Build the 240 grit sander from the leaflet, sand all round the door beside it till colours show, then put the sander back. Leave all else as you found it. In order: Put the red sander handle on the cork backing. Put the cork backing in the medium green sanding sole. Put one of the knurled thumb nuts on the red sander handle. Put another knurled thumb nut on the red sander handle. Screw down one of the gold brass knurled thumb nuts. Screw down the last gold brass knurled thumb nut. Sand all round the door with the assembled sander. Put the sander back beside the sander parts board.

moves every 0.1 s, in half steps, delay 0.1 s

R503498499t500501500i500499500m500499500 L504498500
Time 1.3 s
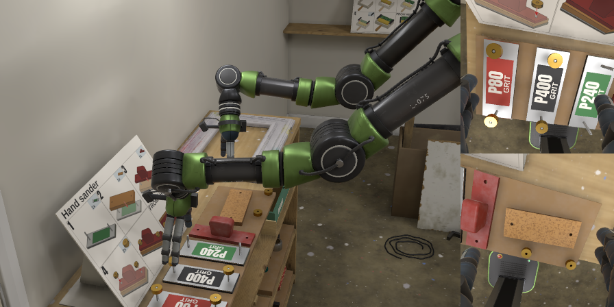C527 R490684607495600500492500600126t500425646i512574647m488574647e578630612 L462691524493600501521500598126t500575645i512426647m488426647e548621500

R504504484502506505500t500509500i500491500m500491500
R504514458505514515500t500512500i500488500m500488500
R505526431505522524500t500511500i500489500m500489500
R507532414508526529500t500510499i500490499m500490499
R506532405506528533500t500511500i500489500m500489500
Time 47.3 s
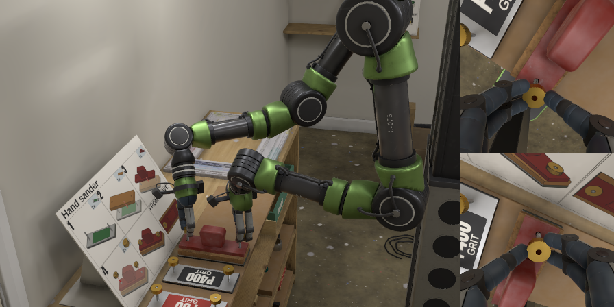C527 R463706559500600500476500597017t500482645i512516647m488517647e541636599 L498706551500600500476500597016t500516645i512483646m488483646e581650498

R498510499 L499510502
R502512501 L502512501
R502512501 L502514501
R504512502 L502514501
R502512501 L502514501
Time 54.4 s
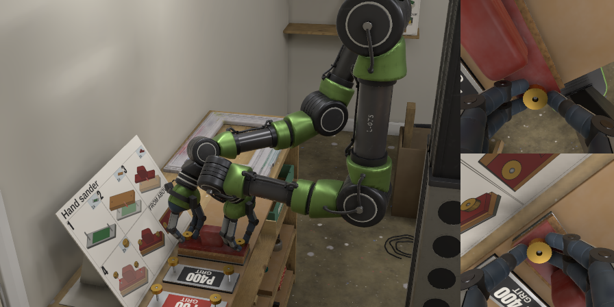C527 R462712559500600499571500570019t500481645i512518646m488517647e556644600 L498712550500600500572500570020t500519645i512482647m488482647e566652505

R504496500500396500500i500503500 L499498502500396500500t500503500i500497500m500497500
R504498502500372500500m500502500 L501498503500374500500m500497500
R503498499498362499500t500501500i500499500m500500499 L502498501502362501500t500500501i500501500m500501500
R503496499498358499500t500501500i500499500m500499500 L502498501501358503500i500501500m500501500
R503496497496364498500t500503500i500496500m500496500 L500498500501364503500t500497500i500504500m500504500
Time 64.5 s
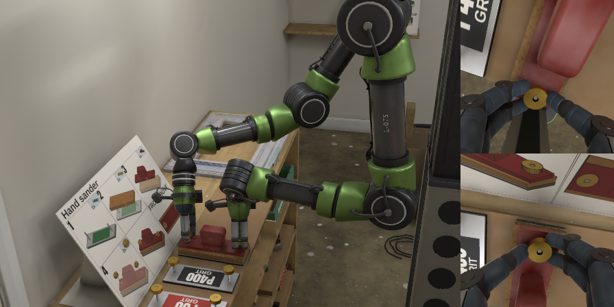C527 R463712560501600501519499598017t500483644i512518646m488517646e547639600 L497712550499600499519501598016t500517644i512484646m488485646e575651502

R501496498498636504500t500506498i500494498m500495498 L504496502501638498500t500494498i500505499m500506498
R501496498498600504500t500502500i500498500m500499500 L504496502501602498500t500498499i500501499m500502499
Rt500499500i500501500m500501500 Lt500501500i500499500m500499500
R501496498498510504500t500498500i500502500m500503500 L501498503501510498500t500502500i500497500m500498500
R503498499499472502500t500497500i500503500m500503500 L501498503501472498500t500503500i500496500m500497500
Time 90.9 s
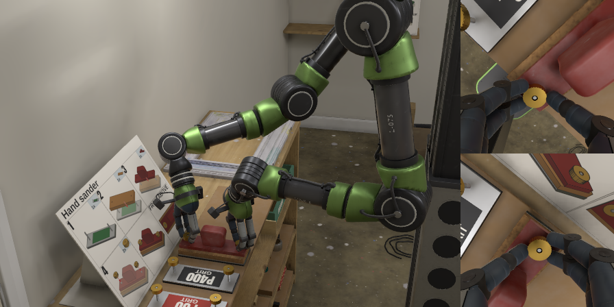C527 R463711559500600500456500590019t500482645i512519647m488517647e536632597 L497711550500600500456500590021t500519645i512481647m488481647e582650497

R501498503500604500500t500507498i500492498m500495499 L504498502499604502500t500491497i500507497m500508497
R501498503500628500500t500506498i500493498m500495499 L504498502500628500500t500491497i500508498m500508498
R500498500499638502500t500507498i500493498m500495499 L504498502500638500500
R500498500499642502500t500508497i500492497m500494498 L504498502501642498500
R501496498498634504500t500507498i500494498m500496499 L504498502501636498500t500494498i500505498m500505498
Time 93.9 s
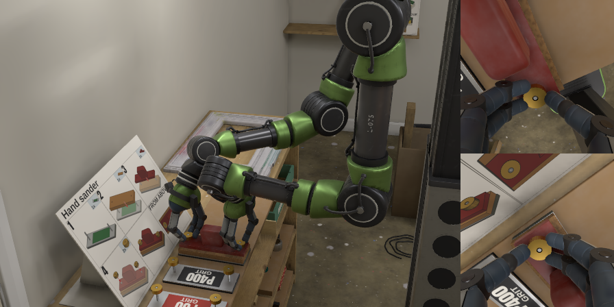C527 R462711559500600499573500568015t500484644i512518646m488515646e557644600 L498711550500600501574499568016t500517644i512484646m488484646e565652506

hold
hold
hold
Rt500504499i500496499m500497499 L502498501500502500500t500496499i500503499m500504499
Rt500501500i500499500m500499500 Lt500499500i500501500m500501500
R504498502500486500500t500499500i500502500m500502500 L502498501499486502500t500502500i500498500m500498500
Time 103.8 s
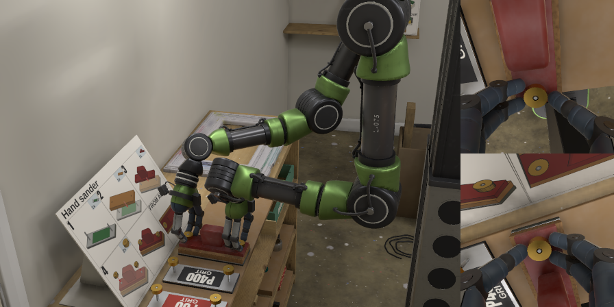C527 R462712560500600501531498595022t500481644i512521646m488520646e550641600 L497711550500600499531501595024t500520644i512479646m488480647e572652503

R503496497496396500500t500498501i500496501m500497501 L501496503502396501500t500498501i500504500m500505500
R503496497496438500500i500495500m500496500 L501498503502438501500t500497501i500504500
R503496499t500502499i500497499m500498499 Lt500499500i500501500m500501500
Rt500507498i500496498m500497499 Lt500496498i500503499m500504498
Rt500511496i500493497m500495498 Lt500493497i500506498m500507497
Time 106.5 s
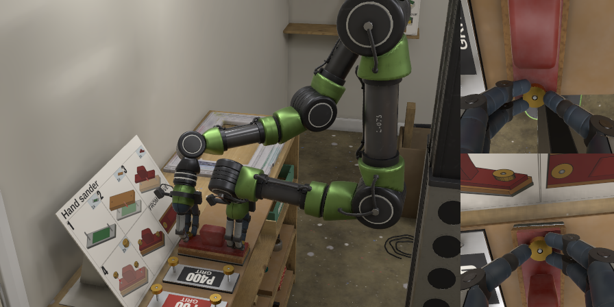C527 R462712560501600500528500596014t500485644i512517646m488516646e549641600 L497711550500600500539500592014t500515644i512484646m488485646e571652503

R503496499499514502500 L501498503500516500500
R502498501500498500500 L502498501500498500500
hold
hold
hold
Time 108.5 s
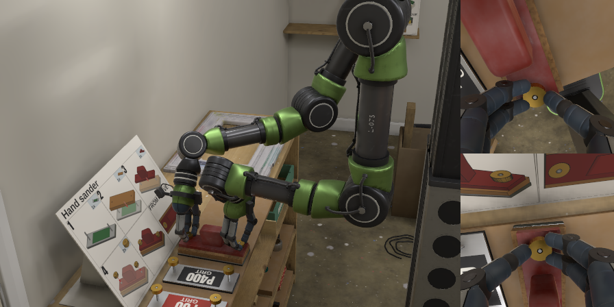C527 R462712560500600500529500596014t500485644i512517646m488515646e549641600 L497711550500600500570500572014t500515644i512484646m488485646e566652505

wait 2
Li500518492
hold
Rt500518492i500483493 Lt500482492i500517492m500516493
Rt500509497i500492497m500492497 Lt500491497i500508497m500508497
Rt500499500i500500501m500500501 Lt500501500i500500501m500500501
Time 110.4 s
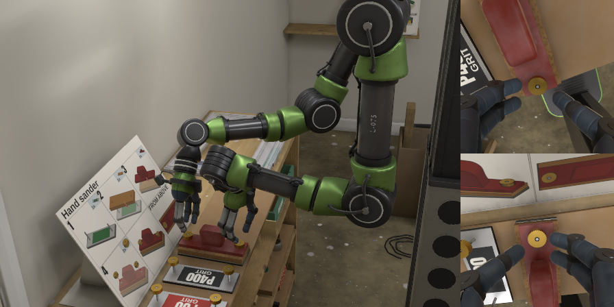C527 R463698563497600501534500594027t500477645i512522646m488522647e555644602 L496701549493600503566503575048t500533646i512468647m488468646e571652504

R537426606507530514500 L463442411500460522500
R537444621507530516500 L452454396495456517500
R538460628507530516500 L447464387490454513500m500498500
R541470631507528516500 L445472382489452511500
R543478632507528516500 L444478378489452511500
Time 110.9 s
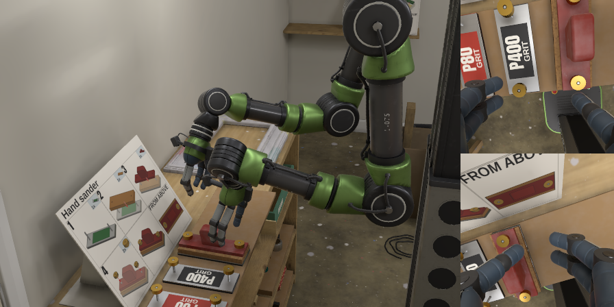C527 R469685584487599507552501585028t500476645i512522646m488522647e570650610 L488690530480598498541510591077t500548645i512454646m488454646e575651506

R543482632506530518500 L445482376490450509500
R543486632506530518500 L443486375490450509500
R543488632505530519500 L444488373490450509500
R543490632503528519500 L442492373489452511500
R543492632503528519500 L440494372489452511500
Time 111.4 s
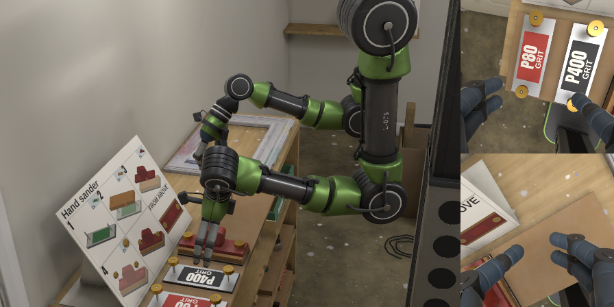C527 R477682611477597513568506573028t500476645i512522646m488522647e586652613 L476687505477596485508517598078t500548645i512454646m488453646e569652508

R542492634503528519500 L440494372491450511500
R542492634503528519500 L438494371493450512500
R541492631501528520500 L439496369493450512500
R543492632501528520500 L439496369495452513500
R543490632501528520500 L439498369495452513500
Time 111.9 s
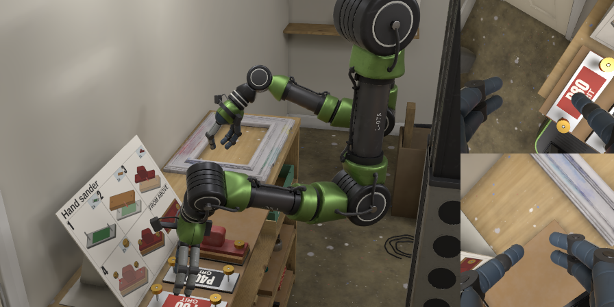C527 R485680638468593518579516559028t500476645i512522646m488522647e597652611 L464686479478594473473521594078t500548645i512454646m488453646e558652505

R541488631501528520500 L437496368497452514500
R540486624501526520500 L437496368497452514500
R535486614499524519500 L437496368498452514500
R532486597499520517500 L437496368498452514500
R528486580499516513500 L437496368498452516500
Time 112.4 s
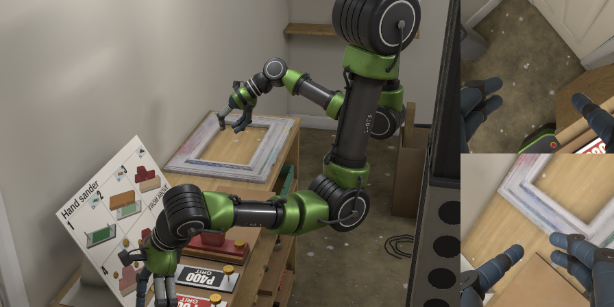C527 R491678661460589523585527545028t500476645i512522646m488522647e598652609 L453686455480592465445519581078t500548645i512454646m488453646e548651499

R520488558501512509500 L439496369498454516500
R512492533 L440494367499454517500
L439492369499454519500
L439490369499454519500
L442490379499458519500
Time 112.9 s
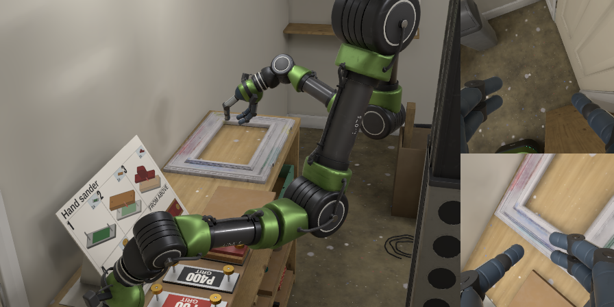C527 R495676673456586526587532538028t500476645i512522646m488522647e597652609 L439685425483589458418511556078t500548645i512454646m488453646e532645486

L448490390499462517500
L456490406500468515500
L464488425499474513500
L474490448501482509500
hold
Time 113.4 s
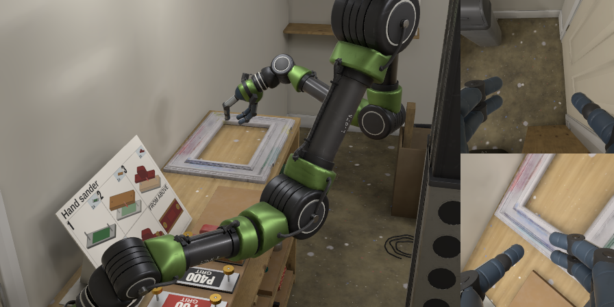C527 R495676672457586526587532538028t500476645i512522646m488522647e597652609 L429684405485588455406502535078t500548645i512454646m488453646e523638476

hold
L501496498499498502500
hold
hold
hold
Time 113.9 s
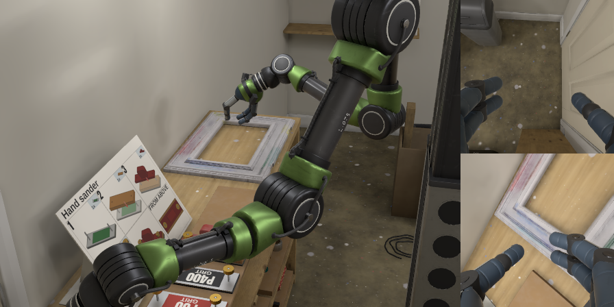C527 R495676672457586526587532538028t500476645i512522646m488522647e597652609 L428683402485588454405500532078t500548645i512454646m488453646e522637475

B500496500
B500490500
B499483500
B499476500
B499469500
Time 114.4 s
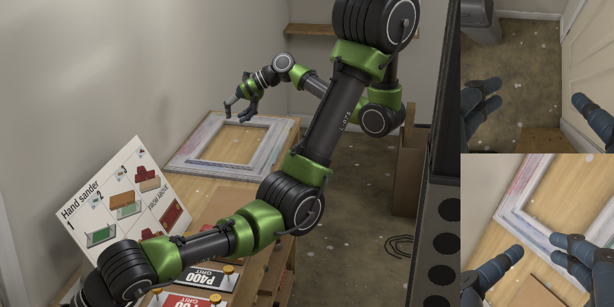C527 R496676678457586527587532538028t500476645i512522646m488522647e599652615 L430684408485588454405500532078t500548645i512454646m488453646e524637482

B499463500
B498458500
B498452500
B498447500
B498443500
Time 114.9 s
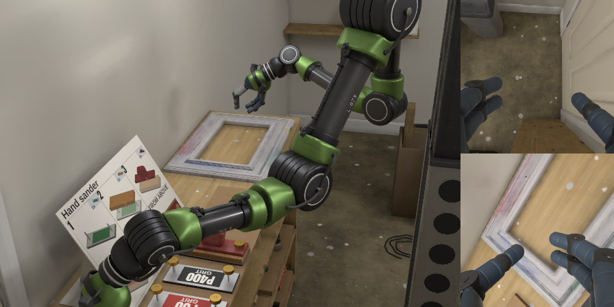C527 R503676699457586527587532538028t500476645i512522646m488522647e605652632 L437683428485588454405500532078t500548645i512454646m488453646e530637499

B498439500
B498435500
R503500503 B498432501
B498430501
B498428500
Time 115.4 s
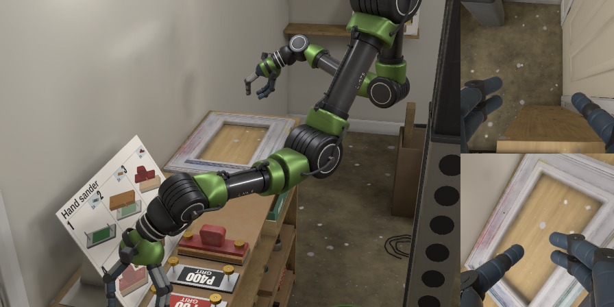C527 R514676732457586526587532538028t500476645i512522646m488522647e616652665 L448683461485588454405500532078t500548645i512454646m488453646e540637531

B497427500
B497427500
B497428500
B498429500
B498430500
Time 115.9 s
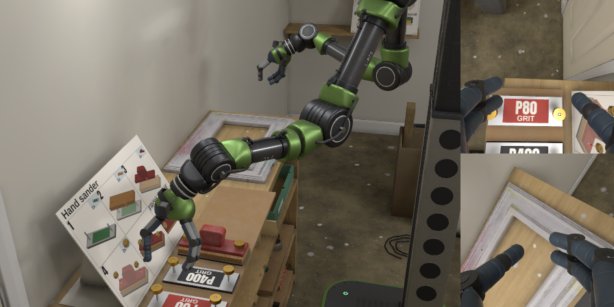C527 R527676773457586526587532538028t500476645i512522646m488522647e630652709 L461683503485588454405500532078t500548645i512454646m488453646e555637576

B497432500
B497435500
B498439500
B498443500
B498447500
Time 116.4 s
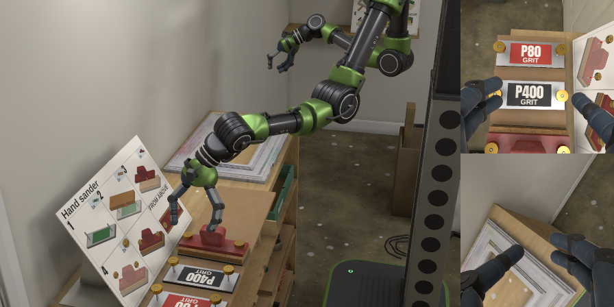C527 R538676806456586526587532538028t500476645i512522646m488522647e641652742 L472683536485587454405500532078t500548645i512454646m488453646e565637608

L501502498 B499452500
B499458500
B499464500
B499469500
B499476501
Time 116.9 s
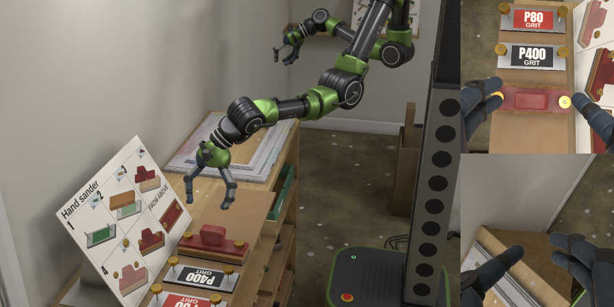C527 R545676827457586526587532538028t500476645i512522646m488522647e648652763 L478683557485587454405500532078t500548645i512454646m488453646e572637630

B499483501
B500490500
hold
hold
hold
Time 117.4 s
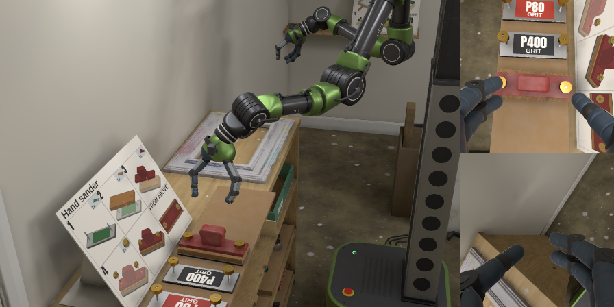C527 R546676832457586526587532538028t500476645i512522646m488522647e649652768 L480683561485587454405500532078t500548645i512454646m488453646e574637634

hold
hold
hold
hold
hold
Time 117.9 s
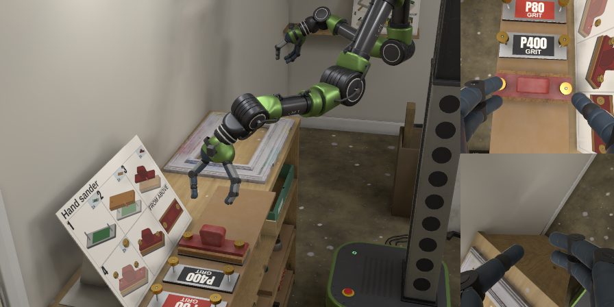C527 R546676831457586526587532538028t500476645i512522646m488522647e649652768 L480683561485588454405500532078t500548645i512454646m488453646e574637634

hold
hold
hold
hold
hold
R504506502 L504502502
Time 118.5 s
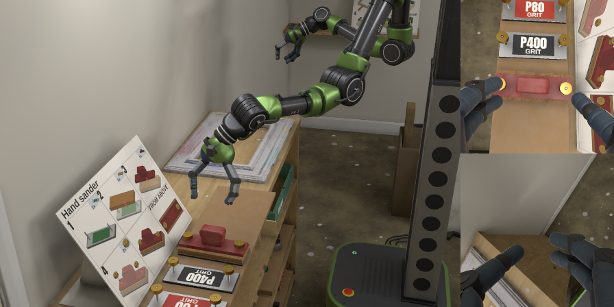C527 R546676831457586526587532538028t500476645i512522646m488522647e649652768 L480683561485588454405500532078t500548645i512454646m488453646e574637634

R502520501e499518502 L504518502e498518499
R502536501e499536502 L502534501e498536499
R502548501e497552501 L502548501e498550499
R502546501e497554501 L502546501e498552499
R504536502e499542502 L501534503e500540500
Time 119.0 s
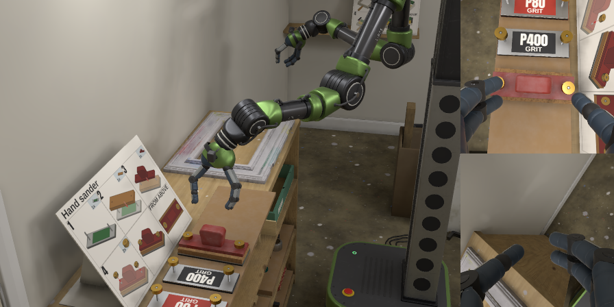C527 R546681831457586526587532538028t500476645i512522646m488522647e649656768 L480688561485588454405500532078t500548645i512454646m488453646e574641634

hold
hold
L504500502
hold
hold
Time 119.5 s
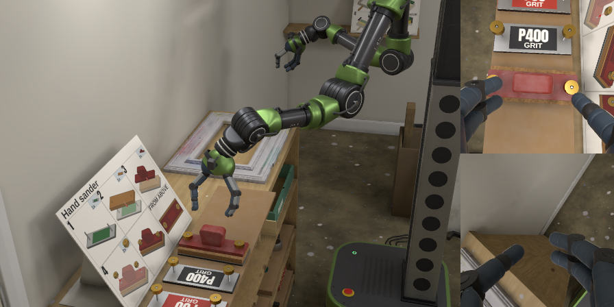C527 R546686831457586526587532538028t500476645i512522646m488522647e649662768 L480693561485588454405500532078t500548645i512454646m488453646e574647634

hold
R501500503 L503514486
L504530474
L504546469500498500500
L503554477
L503552488
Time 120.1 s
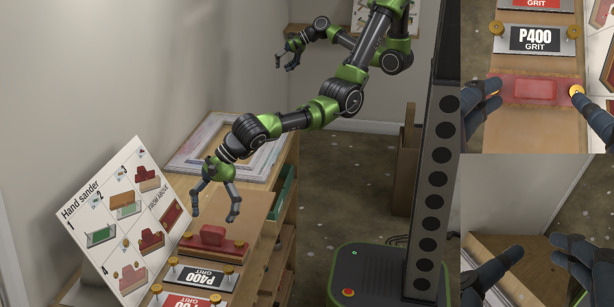C527 R546686832457586526587532538028t500476645i512522646m488522647e649662768 L480698557485588454405500531078t500548645i512454646m488453646e572645632

R502500501 L503546497
L504536502
L504528502499500502500
L504518502
hold
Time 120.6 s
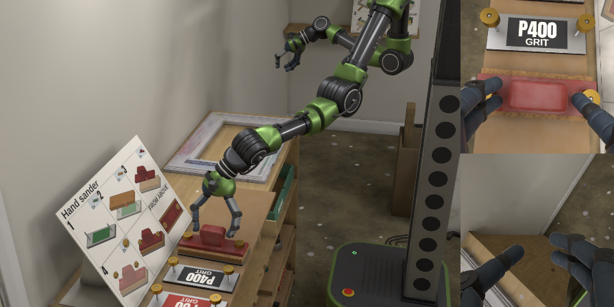C527 R546686831457586526587532538028t500476645i512522646m488522647e649662768 L480706556485588454405500531078t500548645i512454646m488453646e572644631

hold
Lt500496500i500505500m500505500
Lt500488500i500512500m500512500
Lt500488500i500512500m500512500
Lt500488500i500511500m500512500
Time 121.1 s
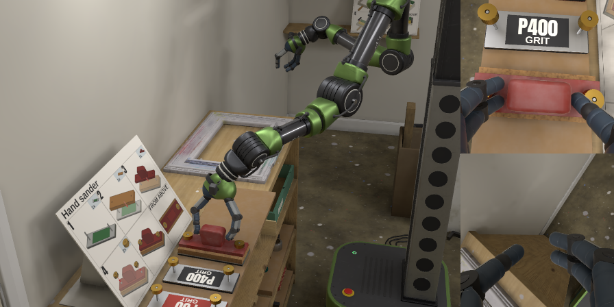C527 R546686831457586526587532538028t500476645i512522646m488522647e649662768 L480708556485588454405500531065t500542645i512460646m488460646e572644631

Lt500494499i500503500m500502500
Lt500483497i500512499m500509499
Lt500473493i500520496m500518496
Lt500473493i500522496m500519496
Lt500470492i500526494m500523495
Lt500471492
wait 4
L502494501
hold
L502492501
hold
hold
L504494502
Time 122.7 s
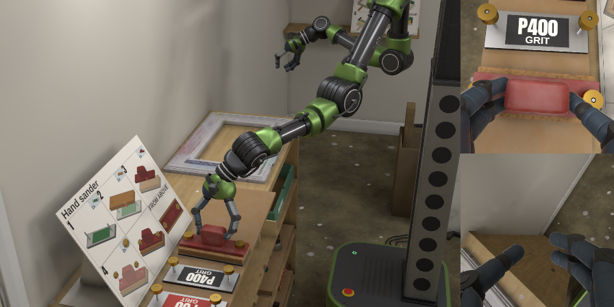C527 R546686831457586526587532538028t500476645i512522646m488522647e649662768 L480708556485588454405500531058t500538645i512462647m488463646e571644631

hold
L506478507500502500500
L507452514501506498500
L513434538503514497500
L524430573507526494500
L535444605507538492500
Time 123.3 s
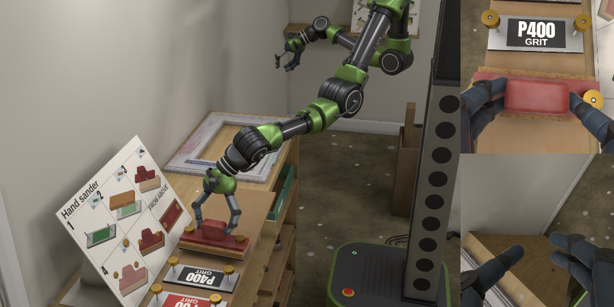C527 R546686831457586526587532538028t500476645i512522646m488522647e649662768 L481701559484588456406501535058t500538645i512462646m488463646e575647633

L542456623508544490500
L545468633510548491500
L544476635510548491500
L544480635509548493500
L544484635509548495500
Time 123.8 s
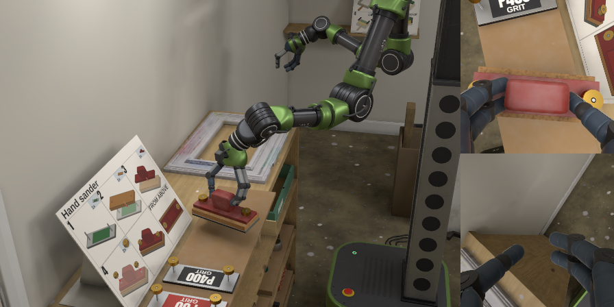C527 R546686831457586526587532538028t500476645i512522646m488522647e649662768 L488694581478591465419503559058t500538645i512462647m488463646e583653642

L545486637508548497500
L545490637508550497500
L545492637507550499500
L545492637506550500500
L545494637506550502500
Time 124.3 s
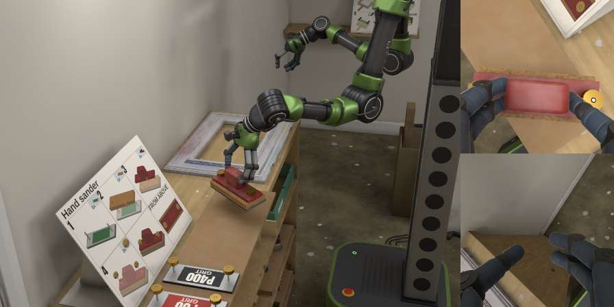C527 R546686831457586526587532538028t500476645i512522646m488522647e649662768 L497692611470593480446501584058t500538645i512462646m488463646e595659654

L545496637506550502500
L545498637503550503500
L546500636503548503500
L545502637502548505500
L544504635503548508500
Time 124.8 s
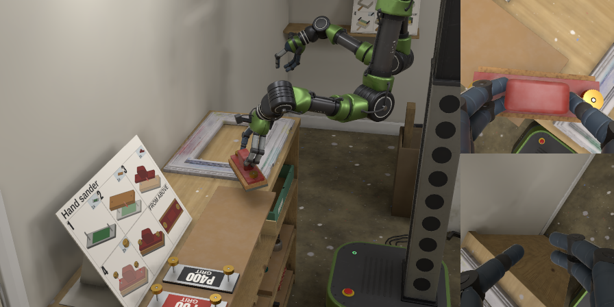C527 R546686832457586526587532538028t500476645i512522646m488522647e649662768 L505692638463593493477499597058t500538645i512462646m488463646e606661662

L544506635503550510500
L545508633502548512500
L543510628500546511500
L539512615500542511500
L533516598500536511500
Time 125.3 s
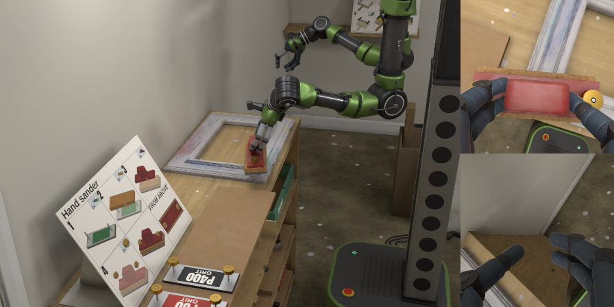C527 R546686832457586526587532538028t500476645i512522646m488522647e649662768 L513694665457590506510498599058t500538645i512462647m488463646e618662667

L528520579501530509500
L522524557500522506500
L514528534500514504500
L508526516500508504500
L506516507501504503500
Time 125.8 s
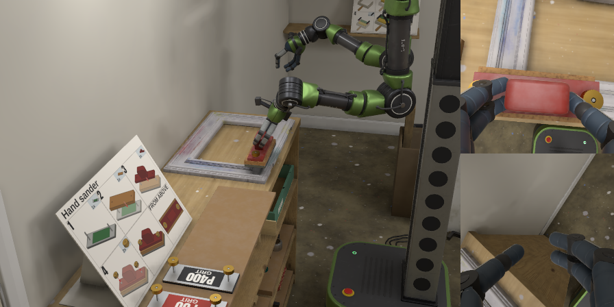C527 R546686832457586526587532538028t500476645i512522646m488522647e649662768 L517699679454588513527500596058t500538645i512462647m488463646e623661667

hold
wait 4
L501498498
hold
L501498498
hold
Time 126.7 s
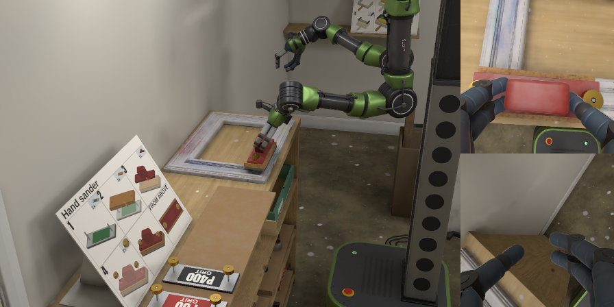C527 R546686832457586526587532538028t500476645i512522646m488522647e649662768 L517701679454587514528500596058t500538645i512462647m488463646e623661667

hold
L506500507
L511504522500502500500
L519508553
L530508590
L540510620
L546508636
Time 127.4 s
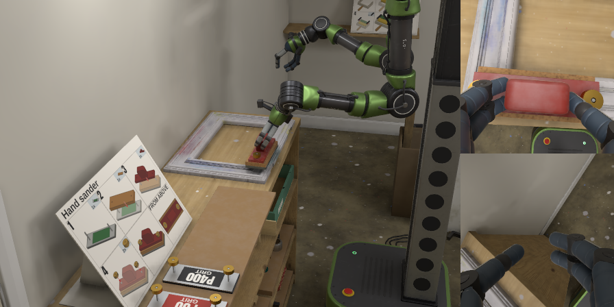C527 R546686832457586526587532538028t500476645i512522646m488522647e649662768 L520703689454588514529500596058t500538645i512462647m488463646e627661666

L548506641
L549502643
L549498643
L549498645
L547498644
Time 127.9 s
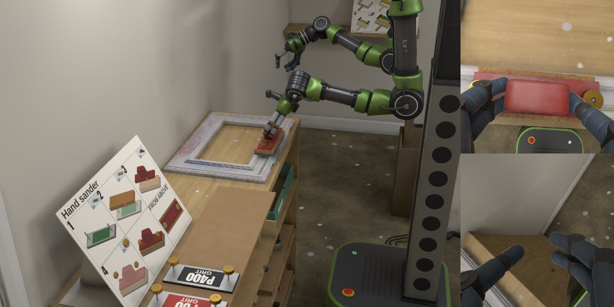C527 R546686832457586526587532538028t500476645i512522646m488522647e649662768 L528705714454588513529501596058t500538645i512462647m488463646e629660660

L547500644
L549500645500500500500
L549500645
L544500646497502501500
L533502645497502501500
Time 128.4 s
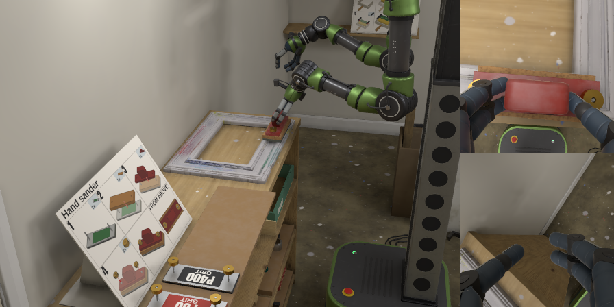C527 R546686832457586526587532538028t500476645i512522646m488522647e649662768 L537705746453588512528501596058t500538645i512462646m488463646e617662662

L500500632495502502500
L452500608
L405500580t500473493m500524494
L374500559
L360500546
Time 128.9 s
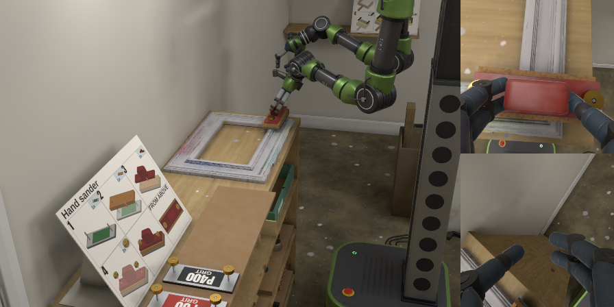C527 R546686832456586526587532538028t500476645i512522646m488522647e649662768 L531705769453587511529504596058t500537645i512462646m488463646e603660680

L355500542
L354500540
L356498540
L359498537
L368498537
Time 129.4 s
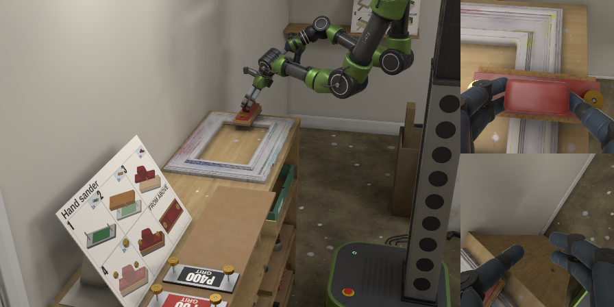C527 R546686832456586526587532538028t500476645i512522646m488522647e649662768 L505705778453588511529504596058t500538645i512462646m488463646e587653694

L376498527
L383498512502500501500
L397498477503500499500
L415498428504500500500
L433498388507500499500
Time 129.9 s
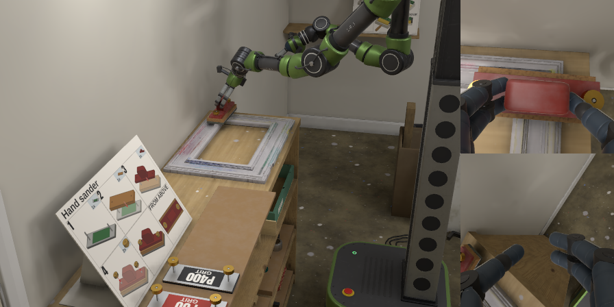C527 R546686832457586526587532538028t500476645i512522646m488522647e649662768 L480705783453588511529503596058t500538645i512462646m488464646e566639705

L446498363
L454498354
L457498353
L458498353
L458498355
